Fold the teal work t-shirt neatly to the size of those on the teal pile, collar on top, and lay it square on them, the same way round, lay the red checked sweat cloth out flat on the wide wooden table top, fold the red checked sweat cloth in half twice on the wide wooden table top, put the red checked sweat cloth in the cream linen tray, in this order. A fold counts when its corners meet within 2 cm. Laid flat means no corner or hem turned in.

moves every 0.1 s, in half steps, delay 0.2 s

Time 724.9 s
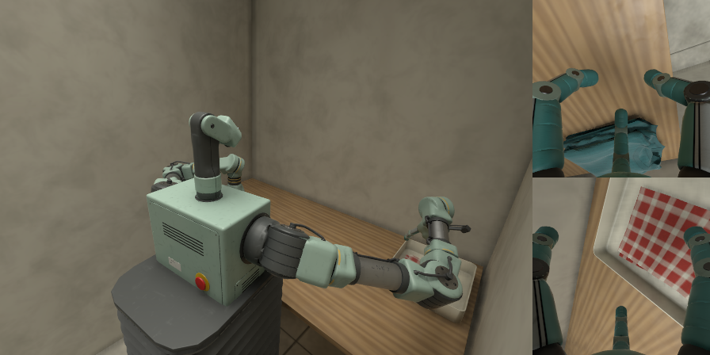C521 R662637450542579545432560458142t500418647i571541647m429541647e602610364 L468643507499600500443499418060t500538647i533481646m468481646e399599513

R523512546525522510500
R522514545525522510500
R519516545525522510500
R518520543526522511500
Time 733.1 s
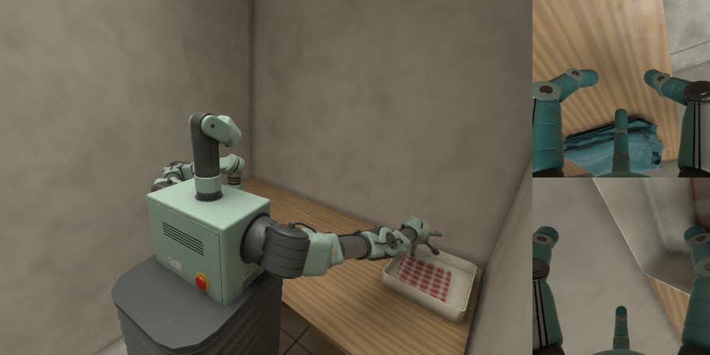C521 R676660487554557562416541535142t500418647i571541646m429541647e588613408 L468643507500600500443499418060t500538647i533481646m468481646e399599513

R490502493
R492504494
R492500494
R492498497
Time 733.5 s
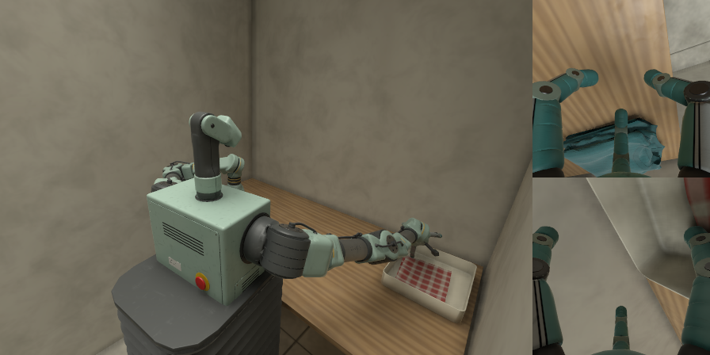C521 R676661486554557562416541535142t500418647i571541646m429541647e589615406 L468643507500600500443499418060t500538647i533481646m468481646e399599513

R490496498
R490496498
R489496500i500501500
hold
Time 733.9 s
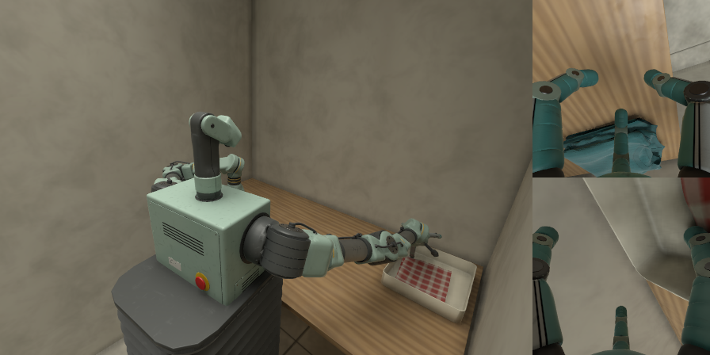C521 R675661486554557562416541535142t500418647i571540647m429541647e589616406 L468643507500600500443500418060t500538647i533481646m468481646e399599513

R490496498
hold
hold
hold
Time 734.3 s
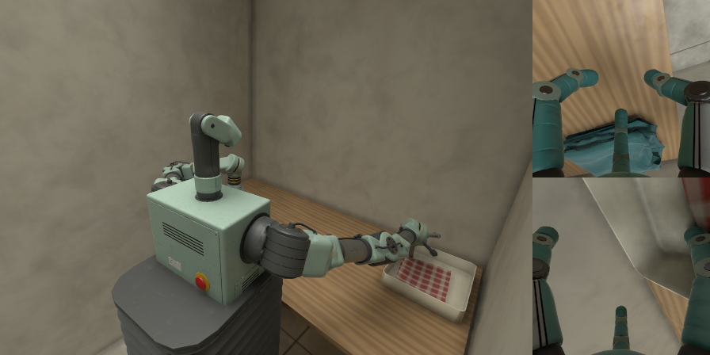C521 R675661487554557562416541535142t500418647i571541647m429541647e588616406 L468643507500600500443499418060t500538647i533481646m468481646e399599513

R493494495
hold
hold
R493496495
R492496497
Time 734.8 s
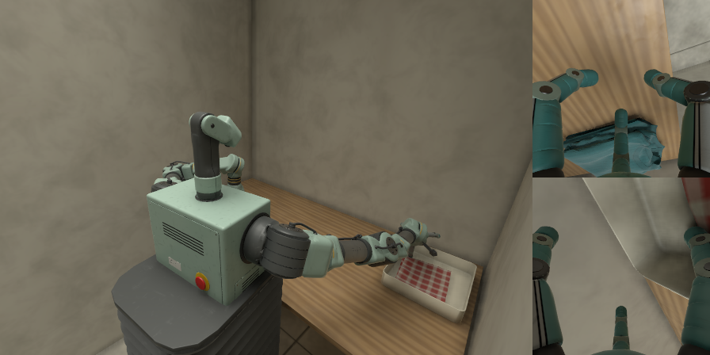C521 R675661487554557562416541535142t500418647i571541647m429541647e589617406 L468643507500600500443499418060t500538647i533481646m468481646e399599513

R490496498
R492494500
R492494500
R492494500
